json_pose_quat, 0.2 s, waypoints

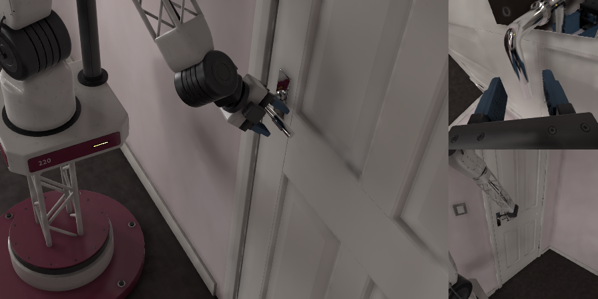R 626 332 1032, 21 75 -63, 0 64 76, 52. Camera 1471 -323 1956, -60 39 -69, 49 87 6
{"arm": {"position": [0.626, 0.332, 1.032], "rotation": [0.094, 0.045, 0.902, 0.419], "gripper": 0.052}}

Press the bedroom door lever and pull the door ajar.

{"arm": {"position": [0.636, 0.353, 1.014], "rotation": [0.099, 0.047, 0.901, 0.419]}}
